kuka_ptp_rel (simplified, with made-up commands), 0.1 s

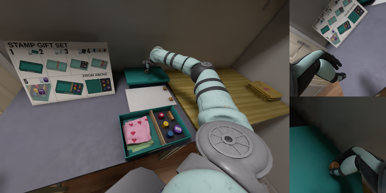R joints 77 74 -70 62 90 -56 49, 668 -502 92, 1 0 -100, 94 -35 1, 20, tips 12 25 106, 19 58 109, 1 58 110. L joints 98 108 -89 131 96 -51 44, 457 312 169, -1 1 -100, -94 34 1, 20, tips 13 -23 105, 18 -56 106, 3 -56 105. Torso joints 177. Base. Head -37 38. Camera 173 -52 512, 49 -48 -73, -59 -80 13

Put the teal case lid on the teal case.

R: PTP_REL {A1 0.04, A2 2.92, A3 0.16, A4 4.53, A5 -0.10, A6 -1.19, A7 2.44}
R: GRIP(5.4)
L: GRIP(20.3)
